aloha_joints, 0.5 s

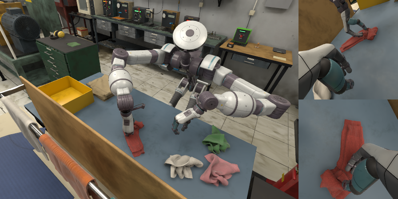R joints 138 21 -107 77 105 -82 24, 784 -29 40, -56 -31 -77, 67 38 -64, 29, tips 22 34 153, 30 83 154, 6 83 154. L joints 120 73 -75 124 82 -63 18, 658 257 106, -1 0 -100, -82 57 0, 20, tips 21 -38 153, 30 -78 154, 6 -79 154. Torso joints 269. Base. Camera 1312 462 825, -65 -45 -61, -60 80 5
[2.095, 1.272, -1.316, 2.165, 1.438, -1.094, 0.317, 0.17, 0.021, -0.038, 0.153, 0.030, -0.078, 0.154, 0.006, -0.079, 0.154, 2.405, 0.366, -1.871, 1.345, 1.829, -1.437, 0.413, 0.24, 0.022, 0.034, 0.153, 0.030, 0.083, 0.154, 0.006, 0.083, 0.154, 0.269, 0.000, 0.000, 0.000]

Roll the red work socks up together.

[2.096, 1.272, -1.315, 2.166, 1.438, -1.095, 0.318, 0.17, 0.021, -0.038, 0.153, 0.030, -0.078, 0.154, 0.006, -0.078, 0.154, 2.414, 0.382, -1.867, 1.371, 1.818, -1.421, 0.433, 0.29, 0.021, 0.031, 0.153, 0.030, 0.085, 0.154, 0.006, 0.086, 0.154, 0.269, 0.000, 0.000, 0.000]
